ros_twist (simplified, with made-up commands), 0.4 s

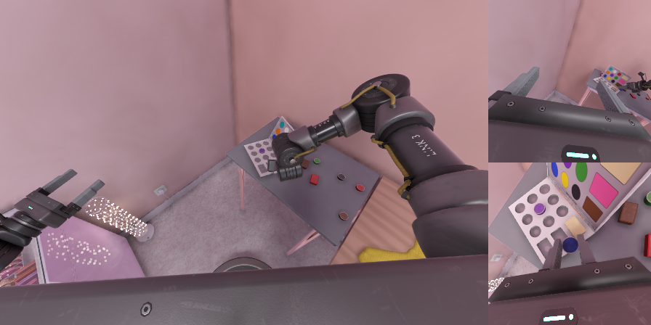R 552 -181 64, 65 -9 -76, -13 -99 1, 30. L 391 435 255, 91 -41 -7, -40 -91 9, 110. Camera 125 -4 649, 61 -3 -79, -6 -100 0

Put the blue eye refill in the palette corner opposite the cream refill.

right_twist: {linear: {x: 0.174, y: 0.121, z: 0.007}, angular: {x: 0.00, y: 0.01, z: 0.04}}
right_gripper: {position: 0.020}
left_twist: {linear: {x: 0.000, y: 0.000, z: 0.000}, angular: {x: 0.00, y: 0.00, z: 0.00}}
left_gripper: {position: 0.110}
